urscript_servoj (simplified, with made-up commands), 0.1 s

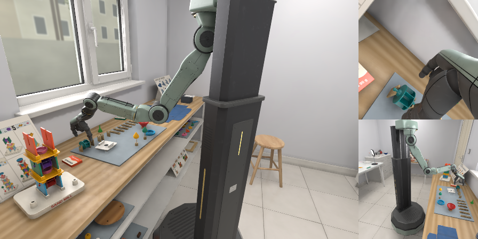R joints -53 25 79 -20 -72 18, 520 493 96, 9 -13 -99, 84 54 0, 61, tips 20 2 149, 20 112 150, 8 52 90, -13 48 80. Torso joints 636. Base. Camera -619 632 595, 76 -55 -35, -57 -82 4
servoj([-0.9314, 0.4399, 1.3774, -0.3531, -1.2497, 0.3184])
rq_move(121)
set_thumb([0.020, 0.002, 0.149])
set_index([0.020, 0.112, 0.150])
set_middle([0.008, 0.052, 0.090])
set_ring([-0.013, 0.048, 0.080])
set_torso([0.636])
set_base([0.000, 0.000, 0.0000])

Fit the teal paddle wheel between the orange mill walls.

servoj([-0.9304, 0.4374, 1.3753, -0.3532, -1.2455, 0.3191])
rq_move(149)
set_thumb([0.019, 0.010, 0.149])
set_index([0.020, 0.102, 0.150])
set_base([0.000, 0.000, -0.0003])
